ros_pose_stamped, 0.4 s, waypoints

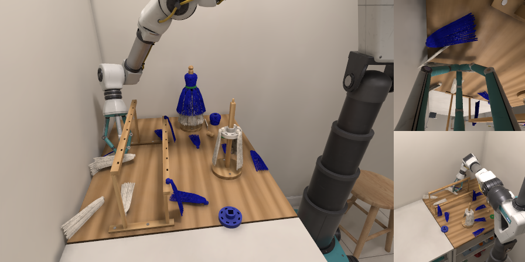R 33 -810 40, 43 14 -89, -3 99 14, 1, tips 0 -5 199, 3 3 199, -10 5 199. Base. Camera 683 -514 518, -87 -3 -49, -4 100 1
pose: {position: {x: 0.0330, y: -0.8099, z: 0.0404}, orientation: {x: 0.002, y: 0.973, z: 0.071, w: 0.220}}
gripper: {position: 0.0006}
thumb: {thumb_x: 0.0000, thumb_y: -0.0047, thumb_z: 0.1987}
index: {index_x: 0.0032, index_y: 0.0033, index_z: 0.1995}
middle: {middle_x: -0.0096, middle_y: 0.0050, middle_z: 0.1987}
base: {forward: 0.0000, left: 0.0000, turn_left: 0.000}

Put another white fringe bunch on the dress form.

pose: {position: {x: 0.0328, y: -0.8100, z: 0.0442}, orientation: {x: 0.001, y: 0.973, z: 0.073, w: 0.220}}
gripper: {position: 0.0000}
thumb: {thumb_x: 0.0000, thumb_y: 0.0018, thumb_z: 0.1962}
index: {index_x: -0.0062, index_y: -0.0037, index_z: 0.1955}
middle: {middle_x: -0.0021, middle_y: 0.0016, middle_z: 0.1959}
base: {forward: -0.0002, left: -0.0001, turn_left: 0.000}
